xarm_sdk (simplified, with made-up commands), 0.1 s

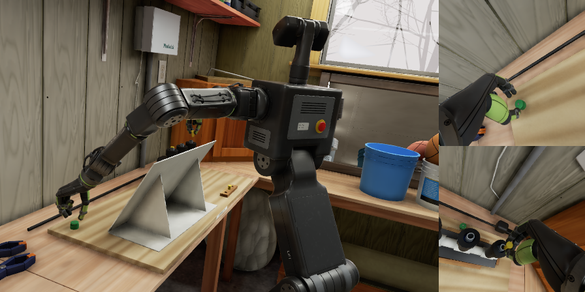R 600 48 236, -1 -1 -100, 92 39 -1, 4, tips 15 36 124, 24 61 125, 6 50 124, -10 41 61, -21 40 55. L 227 671 64, 0 0 -100, -76 -65 0, 32, tips 14 -23 124, 23 -70 126, 6 -70 125, -10 -40 66, -21 -39 60. Base. Camera -830 901 584, 79 -56 -24, -55 -83 12
right.set_servo_cartesian([599.8, 48.1, 235.6, -179.3, 0.3, 112.7])
right.set_gripper_position(38)
right.move_thumb(14.9, 36.4, 123.9)
right.move_index(23.8, 60.9, 125.0)
right.move_middle(6.2, 50.5, 124.3)
right.move_ring(-10.3, 40.8, 61.0)
right.move_little(-21.4, 40.4, 55.2)
left.set_servo_cartesian([227.1, 670.5, 64.5, 179.9, 0.0, -49.6])
left.set_gripper_position(283)
left.move_thumb(14.4, -23.5, 124.2)
left.move_index(23.5, -70.5, 125.5)
left.move_middle(6.0, -70.3, 125.2)
left.move_ring(-9.8, -40.3, 66.1)
left.move_little(-21.1, -38.8, 59.6)
base.move(0.0, 0.0, 0.0)

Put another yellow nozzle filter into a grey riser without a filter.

right.set_servo_cartesian([609.7, 51.7, 239.7, -179.7, 0.4, 112.6])
right.set_gripper_position(8)
right.move_thumb(14.9, 38.3, 122.9)
right.move_index(23.3, 59.4, 124.5)
right.move_middle(6.2, 49.9, 124.2)
right.move_ring(-10.5, 41.0, 60.8)
right.move_little(-20.7, 39.5, 55.8)
left.set_servo_cartesian([226.8, 670.3, 65.4, 180.0, 0.0, -49.5])
left.set_gripper_position(284)
left.move_thumb(14.6, -23.4, 124.2)
left.move_index(23.5, -70.6, 125.6)
left.move_middle(6.0, -70.5, 125.3)
left.move_ring(-9.9, -39.6, 65.6)
left.move_little(-20.4, -38.8, 59.5)
base.move(0.0, -0.1, 0.0)
